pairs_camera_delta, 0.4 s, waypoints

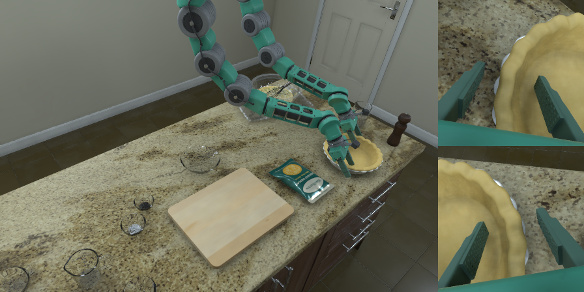R 555 100 1394, 51 80 32, -46 56 -69, 72. L 656 -23 1546, 51 80 32, -46 56 -69, 74. Base. Camera 994, 3 -76 -65

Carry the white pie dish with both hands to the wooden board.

R: position x=+0 y=+0 z=+0 grip=-56 | L: position x=+0 y=+0 z=+0 rotation rx=-0.2 ry=-0.3 rz=+0.0 grip=-54
